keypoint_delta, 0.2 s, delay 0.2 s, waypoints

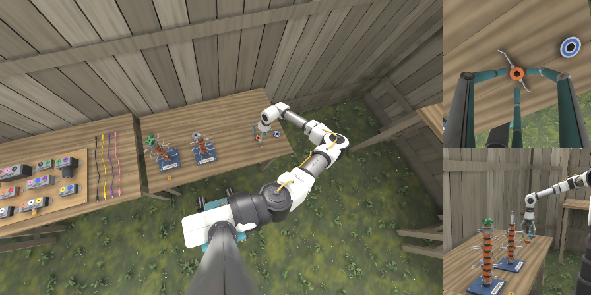R 269 1113 516, 0 100 0, 74 0 -68, 52, tips 0 -32 199, 28 16 200, -28 16 199. Base. Camera 1163, 0 93 36, 100 1 0

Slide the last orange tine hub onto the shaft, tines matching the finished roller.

R500535500504500495493500505t500506500i495496500m505497500 B500500499
